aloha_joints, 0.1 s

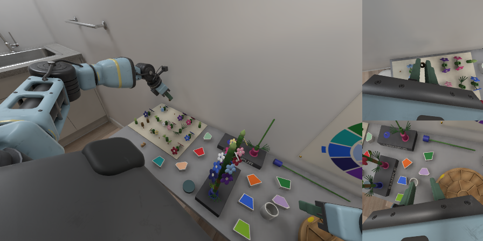R joints 128 43 -104 128 -114 62 58, 474 -100 147, 41 28 -87, 56 -83 0, 38. L joints 121 73 -107 74 -76 44 -17, 605 567 101, 55 -11 -83, -21 -98 -1, 12. Torso joints 396. Base. Head 44 42. Camera 178 58 521, 53 52 -67, 70 -71 0
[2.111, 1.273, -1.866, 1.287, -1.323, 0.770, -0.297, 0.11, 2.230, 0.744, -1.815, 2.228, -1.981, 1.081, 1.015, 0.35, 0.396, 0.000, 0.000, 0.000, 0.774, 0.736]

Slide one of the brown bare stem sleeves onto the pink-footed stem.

[2.148, 1.268, -1.845, 1.422, -1.402, 0.810, -0.210, 0.00, 2.231, 0.744, -1.814, 2.229, -1.981, 1.081, 1.015, 0.35, 0.396, 0.000, 0.000, 0.000, 0.774, 0.736]
